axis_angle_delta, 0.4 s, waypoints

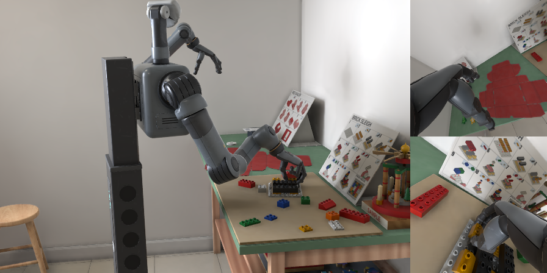R 552 -40 37, 3 1 -100, 93 -36 2, 25, tips 16 26 123, 25 67 124, 6 67 124, -14 43 56. L 359 486 448, 0 0 -100, -100 0 0, 96, tips 17 13 122, 29 -106 123, 6 -107 125, -18 -107 121. Base. Camera -283 -1769 629, 26 94 -21, 96 -27 -3

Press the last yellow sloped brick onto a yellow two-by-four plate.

right position: -0.1 -0.1 -0.3; rotation: -0.17 0.98 0.08 1.1; gripper: 2.5; thumb: 0.0 -0.1 0.0; index: 0.0 0.1 0.0; middle: 0.0 0.1 0.0; ring: 0.0 0.0 0.0
left position: 0.4 0.0 -0.1; rotation: -0.04 1.00 0.00 0.2
base: 0.0 0.0 0.0
